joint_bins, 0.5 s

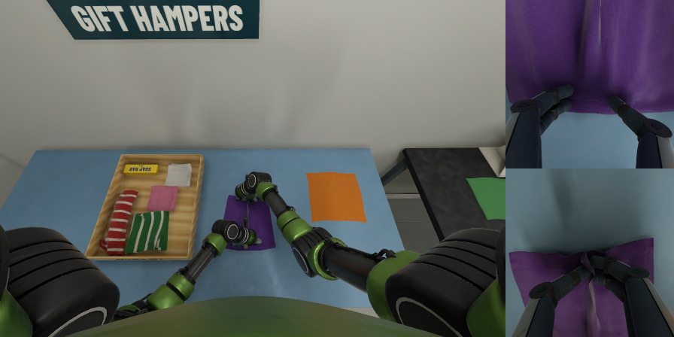R joints -27 12 60 35 -59 103, 469 23 14, 0 -10 -100, -4 -99 9, 0, tips 0 -6 142, 12 8 144, -12 8 144. L joints -33 -19 92 40 -58 104, 273 27 17, 0 1 -100, -4 -100 -1, 50, tips 0 34 145, 12 -31 147, -12 -34 147. Torso joints 801. Base. Head 0 60. Camera 97 1 990, 50 0 -87, 0 -100 0

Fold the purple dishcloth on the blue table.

128 128 128 128 128 128 0 128 128 128 128 128 128 128 128 128 130 126 138 125 121 132 112 128 127 127 128 129 128 128 130 128 128 128 128 128 128 128
